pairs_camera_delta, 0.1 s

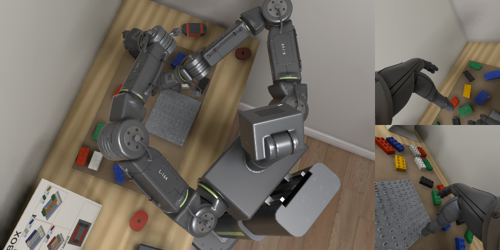R -78 -119 1324, -9 27 96, -99 7 -12, 81, tips 13 -10 104, 20 86 105, 5 89 105, -8 33 56, -18 33 51. L -152 -246 1168, -10 28 96, 73 67 -12, 81, tips 13 10 104, 20 -86 105, 5 -88 105, -9 -34 56, -18 -32 51. Base. Camera 1346, 10 -27 -96

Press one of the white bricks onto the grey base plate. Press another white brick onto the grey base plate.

R: position x=+23 y=-24 z=+9 grip=-18 thumb thumb_x=+0 thumb_y=+12 thumb_z=+1 index index_x=+0 index_y=-13 index_z=+0 middle middle_x=+0 middle_y=-12 middle_z=+0 ring ring_x=+0 ring_y=+0 ring_z=+0 little little_x=+1 little_y=+0 little_z=-1 | L: position x=-8 y=+18 z=-6 rotation rx=-0.8 ry=+2.1 rz=+7.3 grip=-18 thumb thumb_x=+0 thumb_y=-12 thumb_z=+1 index index_x=+0 index_y=+13 index_z=+0 middle middle_x=+0 middle_y=+12 middle_z=+0 ring ring_x=+0 ring_y=+0 ring_z=+0 little little_x=+0 little_y=+0 little_z=+0 | base forward=+0 left=+0 turn_left=+0.0
